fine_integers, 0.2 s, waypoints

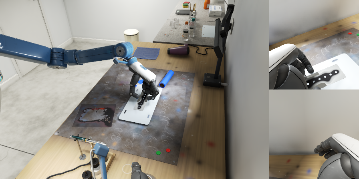R 573 -542 166, 54 59 -61, 69 -72 -9, 136, tips 21 -15 175, 30 148 177, 6 149 178, -18 150 173, -40 147 146. L 763 -59 26, -23 -25 -94, -71 70 -1, 25, tips 24 -33 155, 24 -97 156, 9 -62 98, -14 -58 87, -31 -57 78. Camera 392 -801 687, 33 74 -58, 90 -44 -6
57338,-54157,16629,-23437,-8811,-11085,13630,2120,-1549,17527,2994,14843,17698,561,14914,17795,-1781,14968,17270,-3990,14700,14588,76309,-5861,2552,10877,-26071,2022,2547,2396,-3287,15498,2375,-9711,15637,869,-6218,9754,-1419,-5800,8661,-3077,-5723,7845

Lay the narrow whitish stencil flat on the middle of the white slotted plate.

57395,-54176,16562,-23450,-8810,-11087,13630,2120,-1548,17527,2995,14843,17699,560,14914,17796,-1782,14967,17270,-3990,14700,14588,75507,-5260,831,10660,-25972,1821,1015,2386,-3570,15423,2481,-9409,15561,867,-6199,9822,-1431,-5823,8628,-2978,-5696,7868
